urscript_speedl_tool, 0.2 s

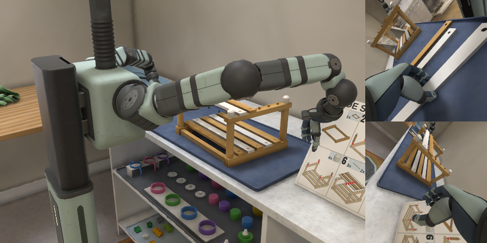R 351 459 955, -1 100 0, -11 0 99, 42, tips 13 12 105, 18 66 105, 3 66 105, -11 67 102. L -144 615 1772, -3 100 -3, -60 1 80, 25, tips 12 -18 105, 18 -56 106, 3 -57 105, -10 -57 102. Base. Camera 634, -1 38 93, 100 2 0

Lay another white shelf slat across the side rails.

speedl(in_tool([0.000, 0.000, 0.000, 0.00, 0.00, 0.00]), a=5) # right
rq_move(122) # right
set_thumb([0.000, 0.000, 0.000]) # right
set_index([0.000, 0.000, 0.000]) # right
set_middle([0.000, 0.000, 0.000]) # right
set_ring([0.000, 0.000, 0.000]) # right
speedl(in_tool([0.001, 0.001, -0.053, 0.00, 0.00, 0.00]), a=5) # left
rq_move(221) # left
set_thumb([0.000, 0.000, 0.000]) # left
set_index([0.000, 0.000, 0.000]) # left
set_middle([0.000, 0.000, 0.000]) # left
set_ring([0.000, 0.000, 0.000]) # left
set_base([0.000, 0.000, 0.00])
